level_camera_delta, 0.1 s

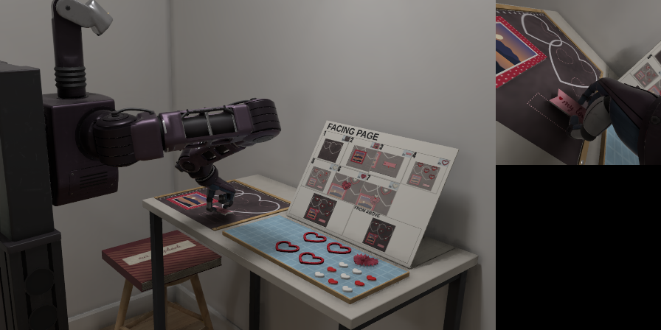R -71 539 1415, 0 100 0, 78 0 63, 14, tips 14 21 91, 14 57 92, 5 38 54, -8 35 48, -18 34 44. Base. Camera 564, 0 27 96, 100 -1 0

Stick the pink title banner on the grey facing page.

R481512508500500500486t500504499i501496498m500500500r500500500l500500500 B500500500
